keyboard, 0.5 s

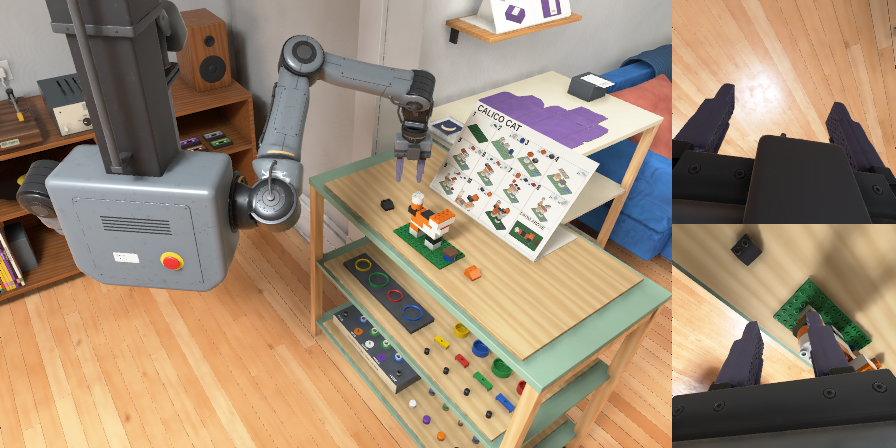R 222 804 1224, 0 100 0, 100 0 -4, 45. L -494 1153 1429, 0 100 0, 100 0 -8, 94. Base. Camera 1755, 2 62 78, 100 -2 0

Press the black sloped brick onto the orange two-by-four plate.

R> a37 f76 w59 q24
